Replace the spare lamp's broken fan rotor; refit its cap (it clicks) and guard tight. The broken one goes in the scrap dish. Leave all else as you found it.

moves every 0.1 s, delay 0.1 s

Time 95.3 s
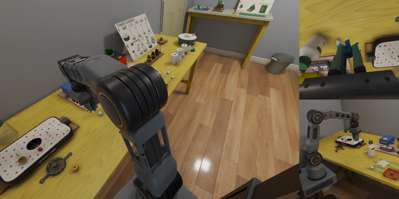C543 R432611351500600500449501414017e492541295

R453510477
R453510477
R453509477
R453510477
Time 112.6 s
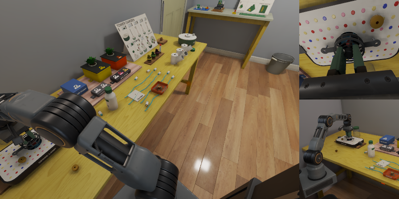C543 R374627322500600500449500414019e454561297

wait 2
R500501500
R501503500
R501505500
R500505500
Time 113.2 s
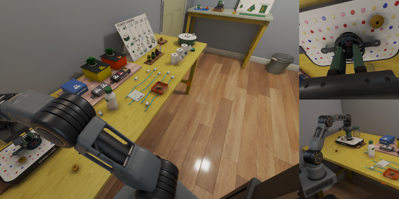C543 R374628322500600500449500414019e453561297

R500505500
R500505500500501500500
R500505500
R500505500
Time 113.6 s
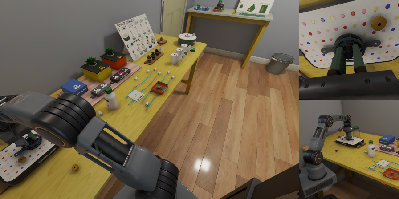C543 R374630322500600500448500414019e453562297

R500505500
R500505500
R500504500
hold
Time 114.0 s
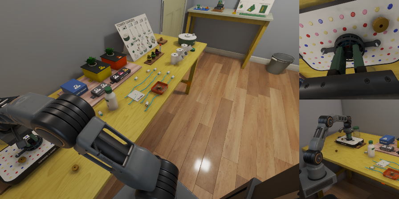C543 R374632322500600500448500414019e453562297

hold
R500500500
hold
hold
hold
R500500500500500500511
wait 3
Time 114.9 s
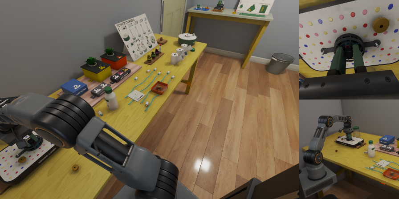C543 R374632322500600500448500414019e453562297

hold
hold
R500498500500497500500
R500492498500489500500
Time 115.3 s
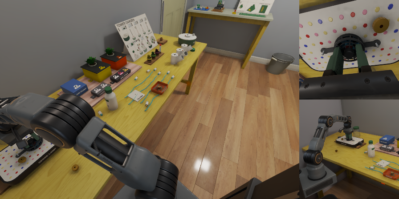C543 R374633322500600500448500414030e453562297

R501488494500477500500
R502489486500462499500
R501494480500451499500
R501497477500446500500
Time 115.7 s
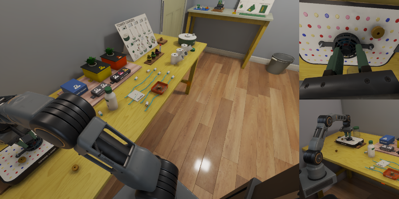C543 R374629319500600500480500402030e454561296

R502499477500445500500
R502501477500445500500
R501502479500448500500
R501505483500454499500
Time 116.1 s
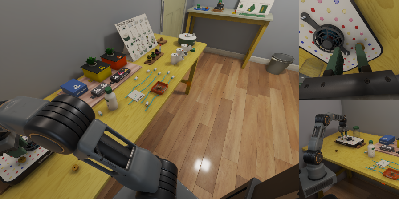C543 R375628309500600500558500419030e456558292

R501506488500466499500
R501504494500483500500
hold
hold
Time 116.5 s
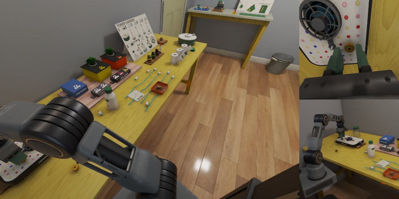C543 R375630303500600500590500457030e456557290

R500500501500500500500
hold
R500500500
R500502500
R501506500
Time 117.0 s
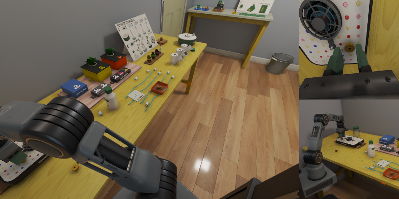C543 R375630303500600500590500457030e456557290

R501509501
R500510500
R500508500
hold
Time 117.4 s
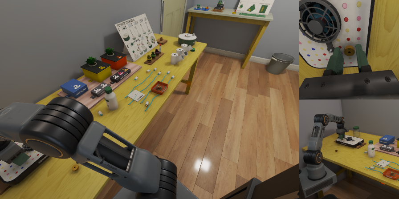C543 R376633304500600500590500457030e455558290

hold
hold
R500500500500500500488
hold
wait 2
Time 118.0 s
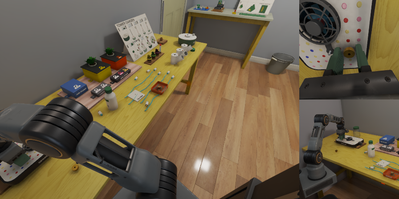C543 R376634303500600500590500457025e455558290

hold
hold
R500498500500496500495
R500492500500488500500
R498487501500476500500
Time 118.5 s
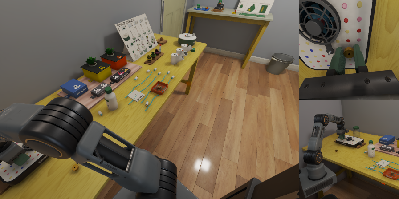C543 R376634303500600500591500459022e455558290

R495486503500462500500
R492488505500452500500
R490492506501449500500
R488496507501448500500
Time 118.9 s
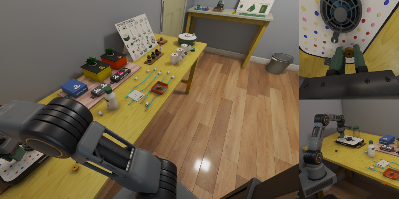C543 R374629305500600500599500511022e455559290

R486499508500448499500
R487502508500450499500
R489505506500453500500
R492505504500463501500
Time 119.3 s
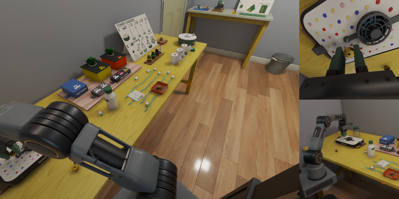C543 R368628308501600500564500577022e450564292

R496503502500481501500
hold
hold
hold
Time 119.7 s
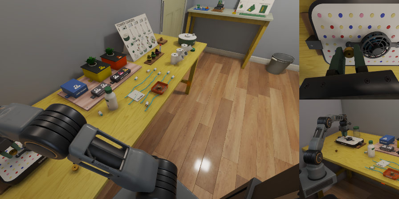C543 R366629309500600500535500594022e448566293

R500504500
R500507500
R501509500
R501508500500504500500
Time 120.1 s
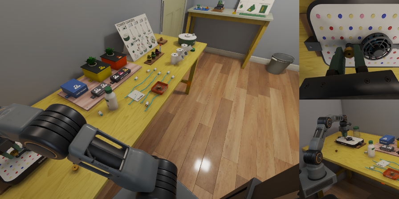C543 R366631309500600500535500594022e448566293

R500505500500525500500
R500502500500547500500
R500501500500558500500
R500501500500559500500
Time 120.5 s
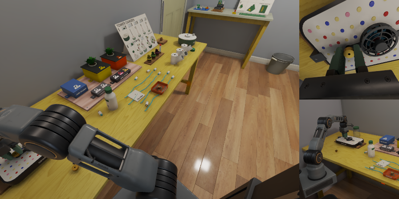C543 R366633309500600500574500567022e448566293

R500501500500560500500
R500501500499560501500
R500501500500560501500
R499501500500559501500
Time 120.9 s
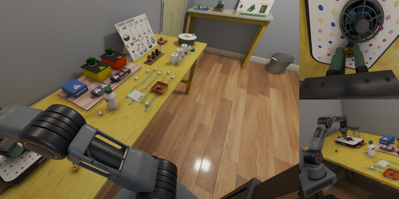C543 R366633309500600500599500484022e448566293

R499501500500560501500
R499501500500560501500
R499501500500560501500
R499501500500560501500
